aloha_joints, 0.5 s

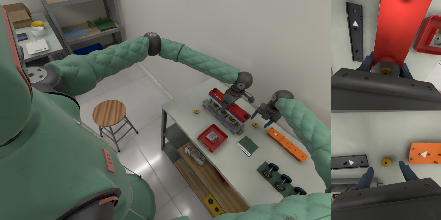R joints 89 29 -108 71 -85 72 -151, 957 -194 52, 0 0 -100, 21 -98 0, 72. L joints 82 22 -91 87 82 -85 -25, 839 -23 99, 0 0 -100, -100 0 0, 58. Torso joints 691. Base. Camera 205 -231 788, 37 46 -81, 81 -58 3
[1.426, 0.388, -1.592, 1.513, 1.428, -1.484, -0.435, 0.53, 1.557, 0.514, -1.888, 1.241, -1.484, 1.251, -2.641, 0.65, 0.691, 0.000, 0.000, 0.000]

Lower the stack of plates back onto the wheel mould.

[1.416, 0.387, -1.594, 1.510, 1.419, -1.476, -0.437, 0.40, 1.557, 0.514, -1.888, 1.241, -1.484, 1.250, -2.640, 0.65, 0.692, 0.000, 0.000, 0.000]
